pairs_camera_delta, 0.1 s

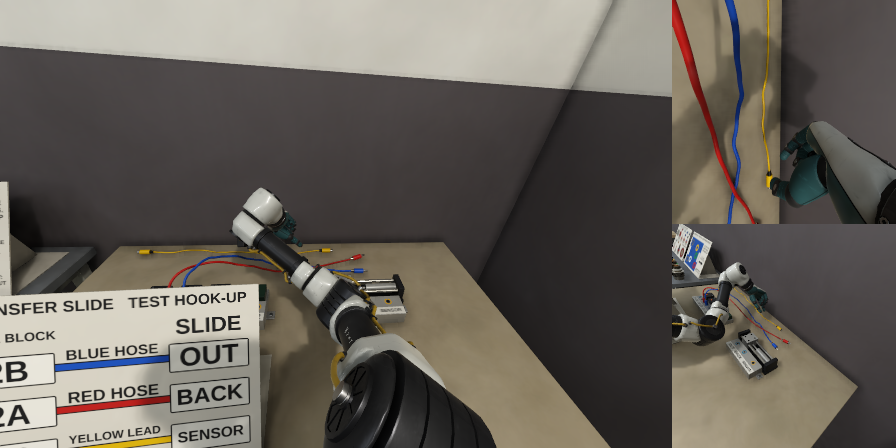R -130 58 807, 59 58 56, -55 -22 80, 16, tips 15 25 124, 16 68 125, 6 44 74, -10 40 66, -22 39 60. Base. Head -67 29. Camera 562, 6 -85 -52

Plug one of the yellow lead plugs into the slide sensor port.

position x=+22 y=-6 z=+16 rotation rx=+3.3 ry=+8.6 rz=+3.6 grip=-1 thumb thumb_x=+0 thumb_y=+0 thumb_z=+0 index index_x=+0 index_y=+0 index_z=+0 middle middle_x=+0 middle_y=+0 middle_z=+0 ring ring_x=+0 ring_y=+0 ring_z=+0 little little_x=+0 little_y=+0 little_z=+0 | base forward=+0 left=+0 turn_left=+0.0 | head pan=+0.1 tilt=+0.0
